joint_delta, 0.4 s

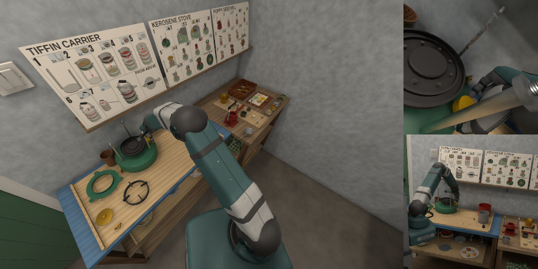R joints -34 47 83 13 -2, 622 389 103, 2 -2 -100, 81 58 0, 29, tips 15 16 124, 15 77 125, 6 43 74. Torso joints 624. Base. Camera 17 161 773, 65 -10 -75, -15 -99 0

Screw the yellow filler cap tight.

R500500500500501492t500506500i500494500m500500500 B500500500
